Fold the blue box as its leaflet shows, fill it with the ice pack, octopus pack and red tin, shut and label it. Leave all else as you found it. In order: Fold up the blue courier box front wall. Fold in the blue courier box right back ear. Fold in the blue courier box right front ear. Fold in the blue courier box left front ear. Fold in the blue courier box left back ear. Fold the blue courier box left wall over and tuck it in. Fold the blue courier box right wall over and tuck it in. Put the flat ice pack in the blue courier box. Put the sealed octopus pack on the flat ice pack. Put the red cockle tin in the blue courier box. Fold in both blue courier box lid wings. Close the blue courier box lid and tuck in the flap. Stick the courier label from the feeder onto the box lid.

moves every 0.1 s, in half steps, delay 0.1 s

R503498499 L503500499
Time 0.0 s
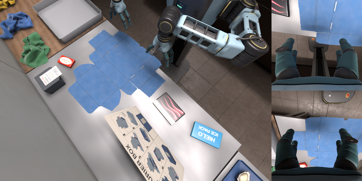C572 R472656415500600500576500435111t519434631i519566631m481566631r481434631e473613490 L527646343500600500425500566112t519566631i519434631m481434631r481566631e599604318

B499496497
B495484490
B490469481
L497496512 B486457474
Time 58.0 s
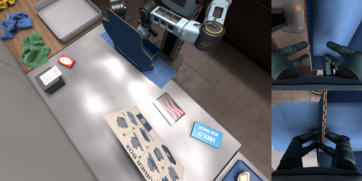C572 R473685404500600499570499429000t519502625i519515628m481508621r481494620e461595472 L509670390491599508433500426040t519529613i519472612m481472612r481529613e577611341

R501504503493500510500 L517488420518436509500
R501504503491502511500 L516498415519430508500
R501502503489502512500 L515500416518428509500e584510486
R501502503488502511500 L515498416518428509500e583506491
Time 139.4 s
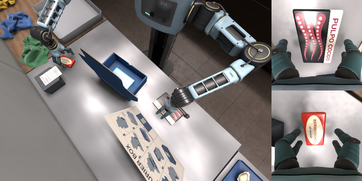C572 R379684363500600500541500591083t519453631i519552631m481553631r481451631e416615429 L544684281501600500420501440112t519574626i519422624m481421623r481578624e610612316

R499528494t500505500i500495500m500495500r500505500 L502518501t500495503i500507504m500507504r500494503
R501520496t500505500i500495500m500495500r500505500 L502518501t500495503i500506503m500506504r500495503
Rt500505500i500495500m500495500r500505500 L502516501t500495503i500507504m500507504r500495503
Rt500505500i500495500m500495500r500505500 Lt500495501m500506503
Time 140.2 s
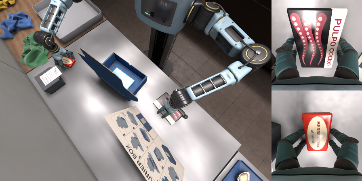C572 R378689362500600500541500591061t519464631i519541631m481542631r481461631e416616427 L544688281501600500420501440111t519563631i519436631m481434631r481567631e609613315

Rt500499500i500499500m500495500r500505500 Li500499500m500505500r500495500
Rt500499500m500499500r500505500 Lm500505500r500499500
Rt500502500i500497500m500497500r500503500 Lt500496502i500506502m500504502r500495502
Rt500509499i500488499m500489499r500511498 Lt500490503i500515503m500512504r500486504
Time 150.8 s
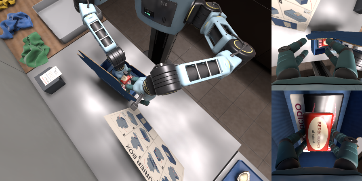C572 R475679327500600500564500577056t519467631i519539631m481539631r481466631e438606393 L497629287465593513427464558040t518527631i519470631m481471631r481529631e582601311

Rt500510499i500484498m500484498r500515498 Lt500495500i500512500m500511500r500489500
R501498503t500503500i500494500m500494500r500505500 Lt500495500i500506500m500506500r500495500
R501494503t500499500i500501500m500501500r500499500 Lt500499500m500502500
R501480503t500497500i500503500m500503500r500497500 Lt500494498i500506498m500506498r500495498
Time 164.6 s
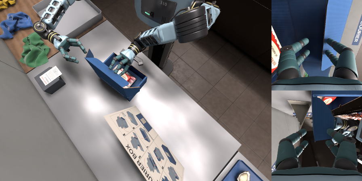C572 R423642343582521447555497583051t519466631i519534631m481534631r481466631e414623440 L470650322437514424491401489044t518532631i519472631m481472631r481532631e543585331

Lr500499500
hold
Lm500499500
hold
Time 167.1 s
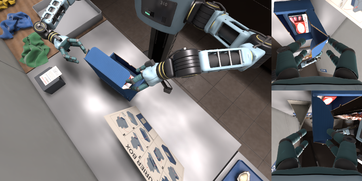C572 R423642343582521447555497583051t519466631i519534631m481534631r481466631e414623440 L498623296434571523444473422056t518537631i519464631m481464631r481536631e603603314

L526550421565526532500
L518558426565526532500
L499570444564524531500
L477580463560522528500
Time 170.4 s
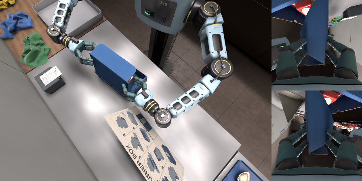C572 R443645342585525453541524588051t519466631i519534631m481534631r481466631e414624443 L490646303438526574421477443051t518534631i519466631m481464631r481535631e586625309

R527522532467500528500 L529522532467500528500m500502500
R525524531467500528500 L528524531465500527500m500502500
R523526530467500528500r500502500 L526526529465500527500m500502500r500498500
R523528527467500528500 L523528527465500527500m500502500r500497500
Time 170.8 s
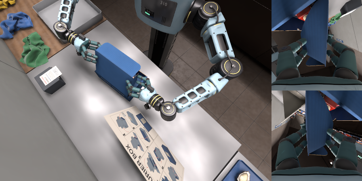C572 R447649346580529448536545581051t519466631i519534631m481534631r481465631e415625452 L494649307434529569427455449051t518534631i519466631m481464631r481536631e596627311

R521532526467500528500 L521532526467500528500r500496500
R519534522467500528500r500503500 L519534522467500528500m500503500e543504514
R516536520468500527500e506500531 L517536521467500528500r500495500e539504514
R513534516469500525500 L515536517468500527500e530510513
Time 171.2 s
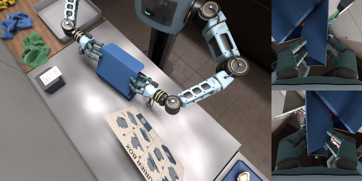C572 R450654350576531442528565571051t519466631i519534631m481534631r481465631e416626458 L497655311429531563435436459051t518534631i519466631m481465631r481536631e604628313

R510532514473500523500r500503500 L514532514471500522500r500495499
R508522510482500517500m500500499 L511524509480500516500r500494499
R504512508489500509500m500500499
Rm500499500
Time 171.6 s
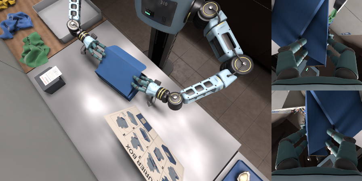C572 R451659352572531438519577561051t519466631i519534631m481534631r481466631e416625461 L499659313425531559444423469051t518534631i519466631m481466631r481536631e608630315

Rm500499500 Lr500494500
Li500499500r500493499
Lm500503500
Rm500499501 L504500498
L523498480r500493499
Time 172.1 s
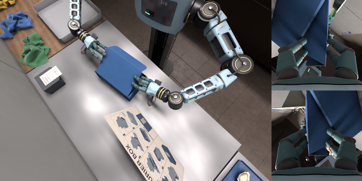C572 R451659352572531438519578560051t519466631i519534631m481535631r481466631e416625461 L499660313425531558444423470051t518534631i519467631m481466631r481535631e608630315

L546492463i500498500r500492499
L562456462i500499500
L565418471m500501500
Rr500501500 L558388486496494495500m500499500r500500501
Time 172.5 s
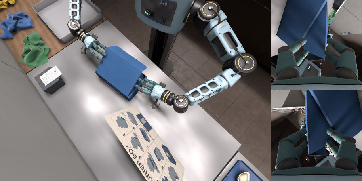C572 R451659352572531438519578560051t519466631i519534631m481534631r481467631e416625461 L507655307425531558444423470052t518534631i519466631m481468631r481529630e612627317

L545384501493486488500m500498500r500505501
Rm500499500 L512412525488472475500
L482448548485460466500
L462472561480450458500
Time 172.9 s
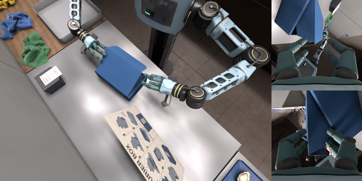C572 R451659352572531438519578560051t519466631i519534631m481534631r481466631e416625461 L511640309423543547439428467052t518534631i519466631m481467631r481533631e620621321

L457480565478446457500
L458480563477444456500r500501500
Rm500499499 L457480560477442456500e451450472
L457480558477442456500
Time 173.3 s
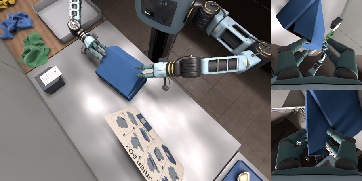C572 R451659352572531438519578560051t519466631i519534631m481534631r481466631e416625461 L504638319428567518433439457052t518534631i519466631m481466631r481534631e618615320

L455482557478440454500
L456480555475440454500
Rr500501499 L456480555475440454500
L457480558477442456500
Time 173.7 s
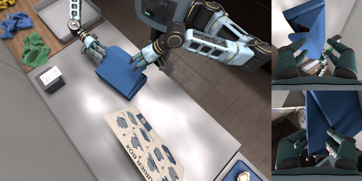C572 R451659352572531438519578560051t519466631i519534631m481534631r481466631e416626461 L497636327446583488435450443052t518534631i519466631m481466631r481534631e599602313

L453484560477446458500
L451508559482458469500e341422526
Rm500499501r500502500 L448536556488472478500
L448558552493484488500
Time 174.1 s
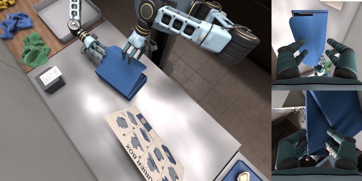C572 R451659352572531438519578560051t519466631i519534631m481534631r481465631e416626461 L489636335469590468441456432052t518534631i519466631m481466631r481534631e573589316

Rm500500501 L453564545500492493500
L462556528508498491500
R501498503 L474544509518500488500
R484494516r500503500 L486534493523502484500
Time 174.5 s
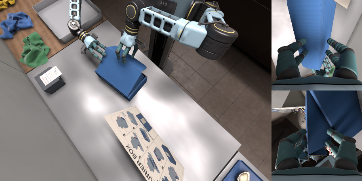C572 R451659352572531438519578560051t519466631i519534631m481533631r481465631e416625461 L482646341476592469441461429052t518534631i519466631m481466631r481534631e561591318

R467488531 L492528487524500482500
R453482541r500503501 L497530491515500488500
R451482544 L498534496505500496500
R464486532r500499500 L493540488498500503500m500499500
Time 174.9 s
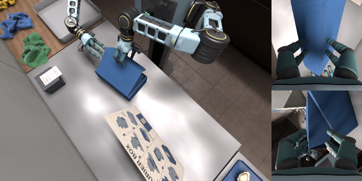C572 R445657358572531438519578560051t519466631i519534631m481534631r481468631e418624466 L481651339483596479439473426052t518534631i519466631m481466631r481534631e559595317

L486542481494500506500
R494496506 L488544482492500509500i500501500
L494546491488500511500
L503546502483500515500
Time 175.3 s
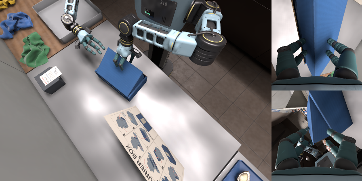C572 R442656360572531438519578560051t519466631i519534631m481534631r481466631e418623468 L479657337479595475440468427053t518534631i519465631m481465631r481534631e558597316

R500498500502502501500 L511544509480500516500t500500501i500502500m500501500
R488500497502510504500 L520532521484500513500m500502500
R472504491506520509500 L529520532493500507500
R450508486509534516500 L532518536504500498500i500503500r500498500
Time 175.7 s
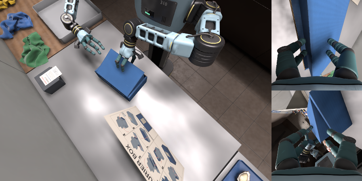C572 R440657359569533435520577560051t519466631i519534631m481534631r481466631e419623468 L481663339473590467442457430056t518537632i519465631m481465631r481537631e558598316

R433512482513546521500 L532520536511500491500t500495499i500505499m500504499r500494499
R421512478514556526500 L525532527511500491500t500492499i500509499m500509499r500489499
R410512476515562527500 L518542517e491516499
R405512473517564528500 L509548508503500499500t500493499i500507499m500508499r500490499e491516499
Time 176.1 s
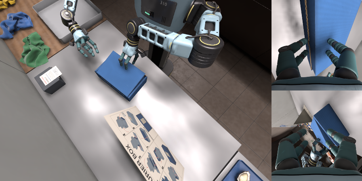C572 R428659356545546423527575560051t519466631i519534631m481534631r481466631e420621472 L485667344476593471441462429044t518532631i519472630m481471630r481531631e558599315

R404514472517566528500 L505548503498502503500t500493499i500506499m500507499r500491499
R405512470516566530500 L503534502t500497499i500502499m500503499r500494499
R407512469516566530500 L503516502t500501500i500498501m500498501r500498500
R406510468515566532500 L503486502t500503500i500495501m500495501r500501500
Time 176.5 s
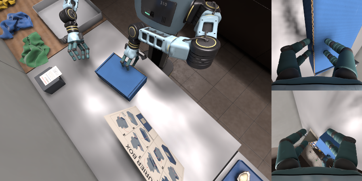C572 R412663351509558419536574557051t519466631i519534631m481534631r481466631e419621471 L485672344475592470441460430037t518529630i519476630m481476630r481529630e557601315

R402512466515566532500 L503462499500500500500t500503500i500495501m500494501r500501500
R401512465513568531500 L501442498t500502501i500495501r500502501
R402510466513568531500 L503436499t500504501i500494501m500493501r500505501
R407510469513566531500e480508412 L503452502
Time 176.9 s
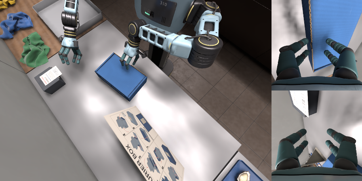C572 R395666346473564428543575550051t519466631i519534631m481534631r481466631e416623462 L485666344475592470441460430046t518532631i519470631m481470631r481531631e559598316

R414508471513562528500 L502472501i500496500
R427506475511552524500 Lm500498500
R446504481509540518500
R467504488507526512500
